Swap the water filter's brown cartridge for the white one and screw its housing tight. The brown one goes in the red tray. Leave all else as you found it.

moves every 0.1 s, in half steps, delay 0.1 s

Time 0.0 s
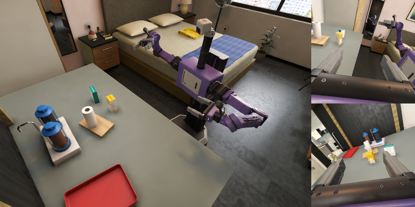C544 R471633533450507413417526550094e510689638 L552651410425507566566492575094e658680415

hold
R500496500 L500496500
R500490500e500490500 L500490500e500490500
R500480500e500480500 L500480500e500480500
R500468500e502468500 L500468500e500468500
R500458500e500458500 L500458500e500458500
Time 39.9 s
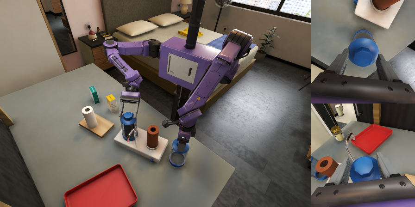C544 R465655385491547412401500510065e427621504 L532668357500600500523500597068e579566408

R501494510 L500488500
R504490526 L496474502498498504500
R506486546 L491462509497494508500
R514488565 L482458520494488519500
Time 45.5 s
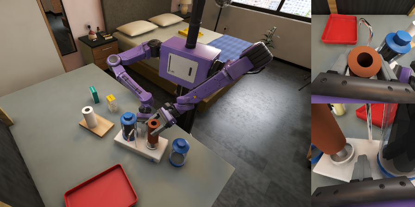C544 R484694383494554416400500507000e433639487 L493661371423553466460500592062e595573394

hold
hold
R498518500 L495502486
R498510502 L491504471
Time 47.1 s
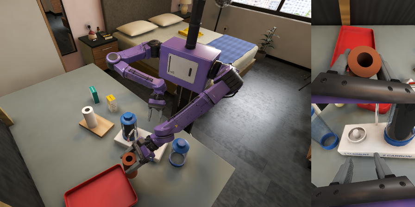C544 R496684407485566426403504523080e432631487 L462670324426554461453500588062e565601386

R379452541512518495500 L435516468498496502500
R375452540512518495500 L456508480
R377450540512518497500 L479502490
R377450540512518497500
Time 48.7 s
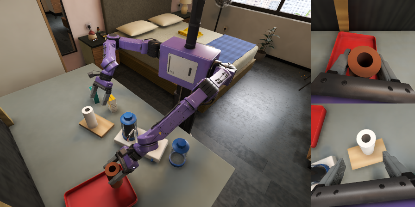C544 R415662418464581454422501563092e426620526 L452672320426554459452500587062e555612390

R479504486
hold
R500500500
hold
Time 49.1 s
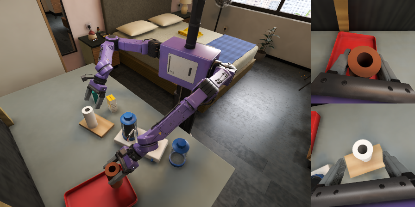C544 R410663415462582456424500565092e426620523 L452672320426553459452500588062e555612390

hold
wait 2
L502496504
L504496504
hold
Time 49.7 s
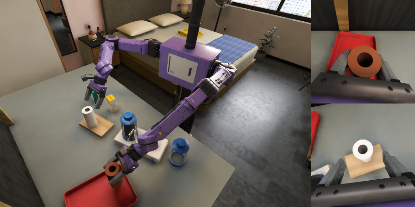C544 R410663415462581456424500565092e426620523 L452672320426554459452500587062e555611390

hold
R500500500
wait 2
R498504498 L500504502
R495510494 L500512502
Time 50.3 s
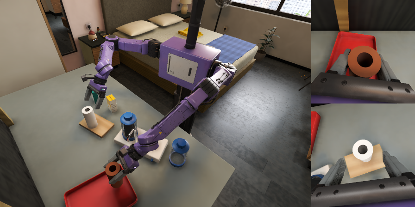C544 R410663415462581456424500565092e426620523 L452672320426554459452500587062e555611389

R489524487 L500526502
R482540480 L502540500
R475554472 L502546498
R471560467 L500544498
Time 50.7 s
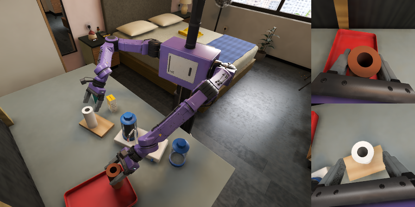C544 R407669412462582456424500565092e426621520 L452678320426554459452500588062e555615389

R473556468 L500532500
R477548474 L500520502
R484536483
R489522489 L502502502500500498500
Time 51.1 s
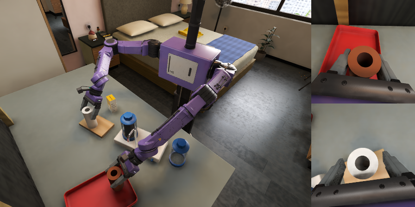C544 R403678407462582456424500565092e426624514 L452682320426553459452500587062e555619388

hold
R498504496
hold
R500500500
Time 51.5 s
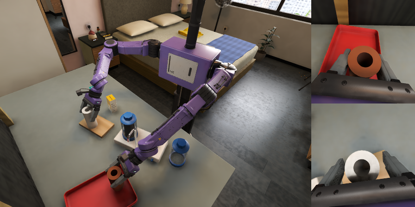C544 R402680406462581456424500565092e426625513 L452682320426554459452500587062e554619389

R500500500500500500460
R500500500500500500460
R500500500500500500460
R500500500500500500490
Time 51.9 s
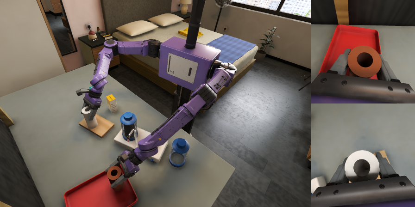C544 R402680406462581456424500565061e426625513 L452682320426554459452500587062e554619389

R500500500500500500490
R500500500500500500490
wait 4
L500504500500500500519
hold
hold
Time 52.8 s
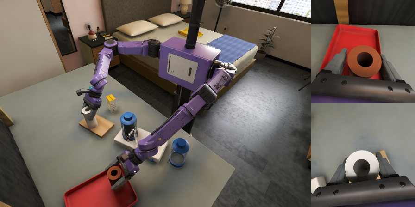C544 R402680406462581456424500565061e426625513 L452683320426554459452500587081e555619388

hold
R500498500 L500496502
R500492500 L504492504
R504482500 L511482505
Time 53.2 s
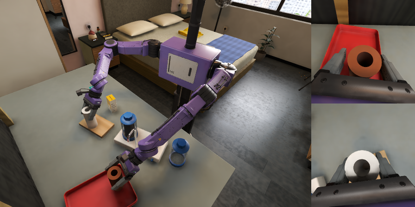C544 R402679406462582456424500565061e426625513 L453682320426554459451500587081e555619388

R514468501500498500500 L519468508500500498500
R532458503500494500500 L523450512
R561452506502490498500 L521432508503500494500
R587452508502486498500 L514418503507500487500
